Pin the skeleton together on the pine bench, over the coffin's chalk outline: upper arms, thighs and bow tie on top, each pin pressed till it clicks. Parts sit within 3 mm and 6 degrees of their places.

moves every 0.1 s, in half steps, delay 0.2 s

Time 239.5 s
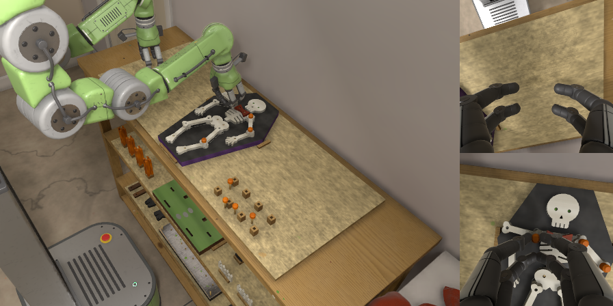C547 R505708503515597520572503430009t519487646i518512646m482505645r482495645e442650434 L439700538500600500465500594049t519533632i518467632m482467632r482533632e377661498

R498508500
R498508500
hold
hold
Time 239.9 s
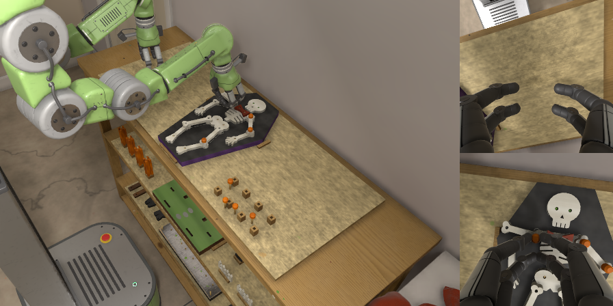C547 R505709503515597520572503430009t519487646i518512646m482505645r482495645e442651435 L439700538500600500465500594049t519533632i518467632m482467632r482533632e377661498

R499502498
R499504498t500510496i500486494m500487494r500513494
Rt500503499i500495498m500495498r500505498
R498504500t500499500i500501500m500501500r500499500
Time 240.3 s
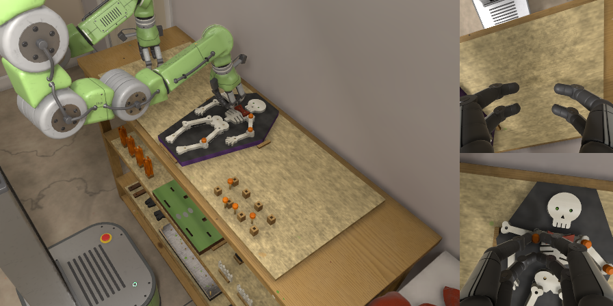C547 R505709503516597520572503430009t519487646i518512646m482505645r482495645e441651434 L439700538500600500465500594049t519533632i518467632m482467632r482533632e377661498

Rt500499500i500501500m500501500r500499500
Rt500498500i500501500m500502500r500498500
Rt500498500i500502500m500502500r500498500
Rt500496500i500504500m500503500r500497500
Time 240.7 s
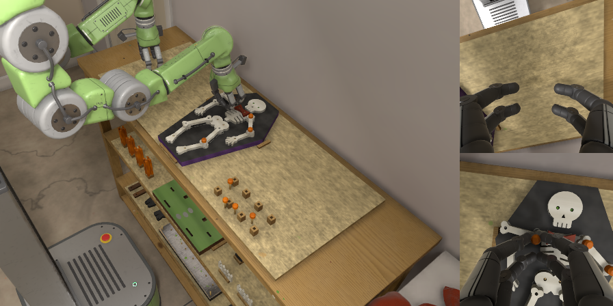C547 R504710503515597520572503430013t519485647i518514646m482508646r482492646e441651435 L439700538500600500465500594049t519533632i518467632m482467632r482533632e377661498

Rt500498500i500503500m500503500r500497500
Rt500500499i500501500m500507500r500493500
Rt500501500m500507500r500493500
R500498498
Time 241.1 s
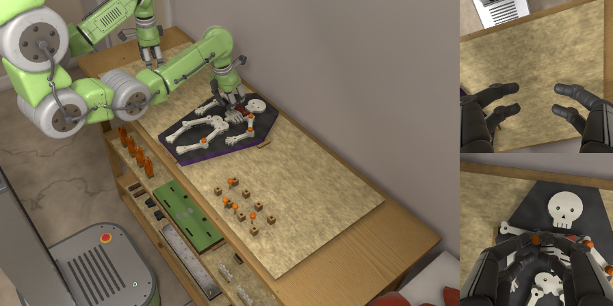C547 R504710503515597520572503430019t519482646i518517646m482511646r482488646e441651435 L439700538500600500465500594049t519533632i518467632m482467632r482533632e377661498

R500498498497500503500i500500501m500503501
R500496500492500506500
R500494502485500511500
R500492502480500515500r500499501
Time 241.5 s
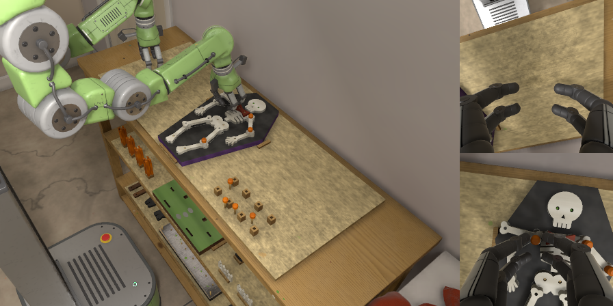C547 R505710503514597518572503430018t519483647i518517647m482517646r482483646e443650436 L439700538500600500465500594049t519533632i518467632m482467632r482533632e377661498

R500478502477500519500
R500462502479500517500t500503500i500496500m500497500r500502500
R498468500487500511500t500505500i500494500m500495500r500505500
R497484497t500505500i500494500m500495500r500505500
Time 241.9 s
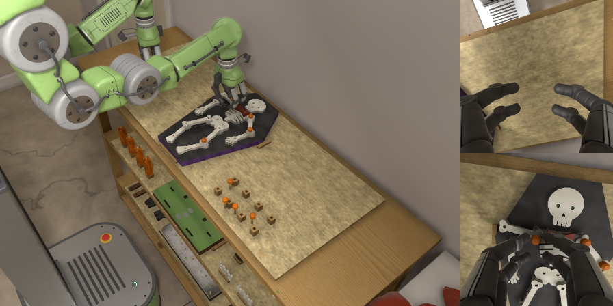C547 R505706503502600503571501430017t519484647i518516647m482517647r482483647e451640445 L439700538500600500465500594049t519533632i518467632m482467632r482533632e377661498

Rt500505500i500494500m500495500r500505500
Rt500505500i500494500m500495500r500505500
Rt500505500i500494500m500495500r500505500
R500500500t500505500i500495499m500494500r500505500
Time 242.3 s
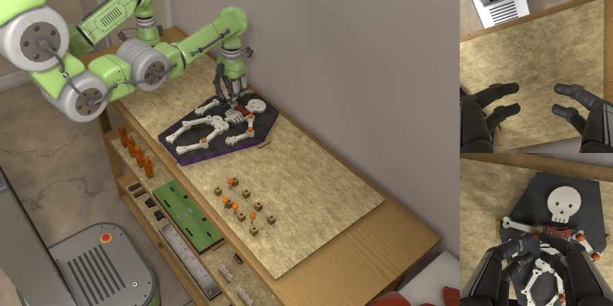C547 R504704503500600500571501430002t519490647i518509647m482511647r482489647e452638446 L439700538500600500465500594049t519533632i518467632m482467632r482533632e377661498

R500504500t500504500m500495500r500506500
R499506498t500504498i500493497m500494498r500506498
R499510498t500505498i500491497m500494497r500506497
R499514498t500506497i500488495m500491495r500508495
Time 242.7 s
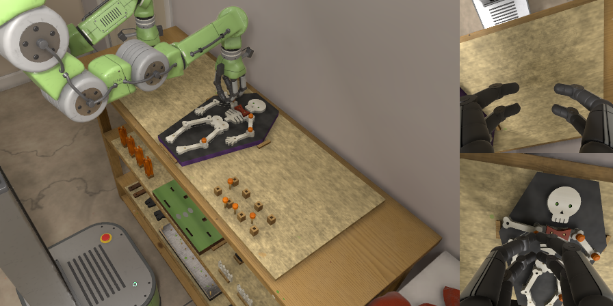C547 R505705503500600500571501430000t519494647i518507647m482507647r482493647e452639446 L439700538500600500465500594049t519533632i518467632m482467632r482533632e377661498

R497518497t500507497r500509496
R497524497
R495530495
R495532495
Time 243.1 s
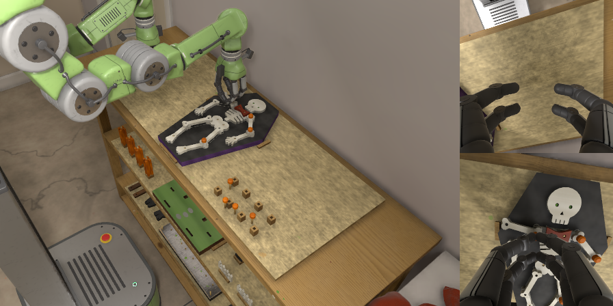C547 R505706504501600501571500430000t519493647i518506647m482505646r482494646e452639446 L439700538500600500465500594049t519533632i518467632m482467632r482533632e377661498

R495522495 L500500500
R491518494
hold
R491518494
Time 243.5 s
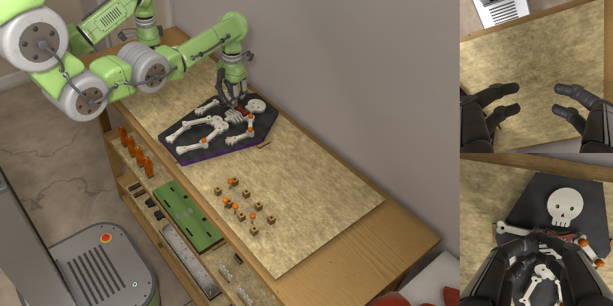C547 R505708504501600502571500430000t519494646i518507647m482506646r482494646e452640446 L439700538500600500465500594049t519533632i518467632m482467632r482533632e377661498

hold
hold
R491508494
R493496494 L502500499500502500500t500497499i500503499m500502499r500497499
R494490492497502503500 L514500493500508500500t500492499i500508499m500508499r500492499
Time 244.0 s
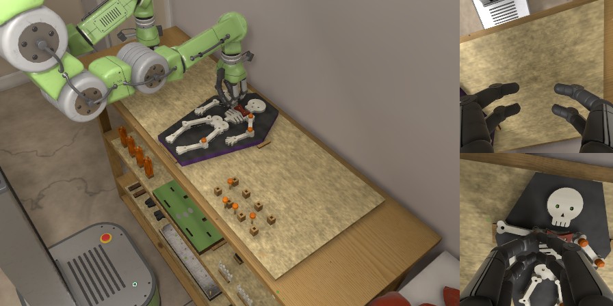C547 R505708504501600502571500430000t519494646i518507647m482506646r482494646e452640446 L439700538500600500465500594049t519533632i518467632m482467632r482533632e377661498

R495484486498510501500 L528500487500520498500t500489499i500512499m500511499r500489499
R496480466500528500500t500507497m500491496r500509496 L556500475500536498500t500493499i500512499m500511499r500489499
R498480442500550500500i500488495 L581502465500552498500t500496500i500505500m500506500r500494500
R499488415500572500500t500502498i500494496m500496497r500504497 L599504459501562496500i500504500m500505500r500495500
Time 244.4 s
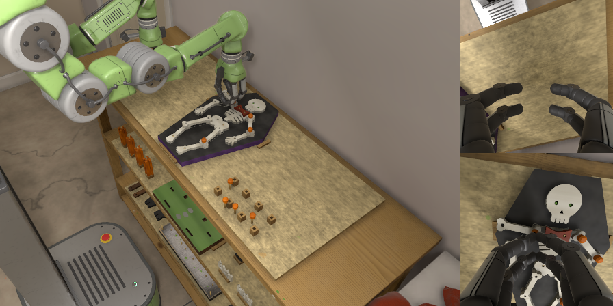C547 R505706502500600500568500426000t519494647i518506647m482506646r482494646e451640444 L443701536500600500475500597031t519524631i518476631m482476631r482524631e381660499

R499496399500588502500t500493499i500505498m500506499r500494499 L608506455501568494500r500497500
R499502390500596502500t500488500i500513499m500513500r500488500 L613506454503570495500t500498500
R499502388498600501500t500489501i500513501m500513501r500488501 L613506454503570495500t500501500
R497502388498600500500t500493501i500510501 L612506456503570495500t500498498i500504498m500504498r500496498
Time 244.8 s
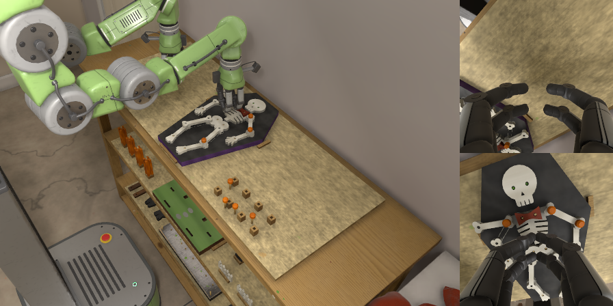C547 R504704481500600501512501401006t519488646i518510645m482511645r482489645e445647431 L467702527502600500525499597023t519521631i518482631m482482631r482518631e395656500

R497502388498600500500 L610504456504570493500t500498500i500501500m500501500r500500499
R497502388498600501500e470510449 L608506457504568493500t500498499i500502499m500502499r500498499
R497500388500600502500 L601510460503564495500t500498501i500499501m500498501r500502501
R497500388498598501500 L580518469503552495500
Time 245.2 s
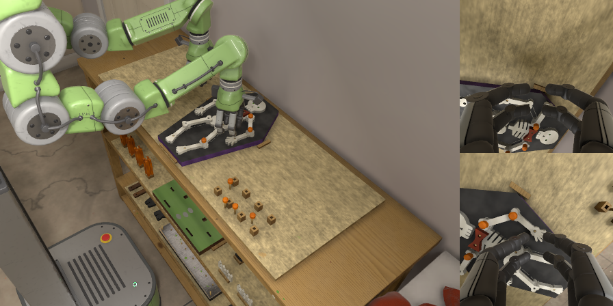C547 R504704461501600501452501412022t519481647i518519646m482519646r482481646e438651419 L488704519504600501564497577020t519519630i518484630m482484630r482516630e413647499

R499502390498598501500 L555524477503536495500
R498504402498588500500 L526526488501520494500
R496508417498576500500 L509524496501508496500i500499500
R496510443498552500500 L498518501
